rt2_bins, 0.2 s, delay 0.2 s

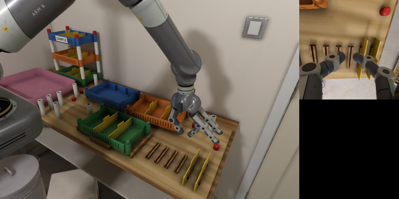R 536 -385 934, 1 -13 -99, 4 -99 13, 16, tips 0 -21 176, 30 124 157, 0 19 179, -30 125 157. Camera -60 -571 1422, 74 45 -50, 53 -85 3

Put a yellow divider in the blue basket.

0 110 110 123 127 128 127 228 128 128 128 128 128 128 128 128 128 128 128 128
